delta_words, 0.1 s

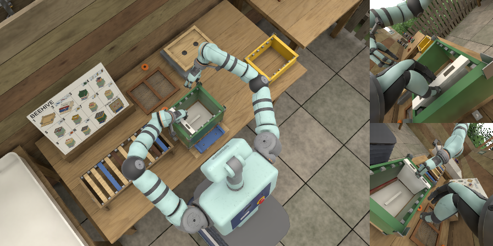R 28 1464 726, -2 100 0, -73 -1 -68, 34, tips 13 16 104, 18 62 105, 3 63 105. L -27 1539 564, 8 100 3, -73 8 -67, 17, tips 13 -23 104, 18 -52 105, 4 -53 105. Base. Camera 1740, -1 94 34, 100 1 0

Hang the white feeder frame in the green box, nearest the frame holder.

R right 0 tipaway 0 open 1t500500500i500500500m500500500 L down 2 tipleft 1 close 15t502484495i499511497m500505498 B500500500
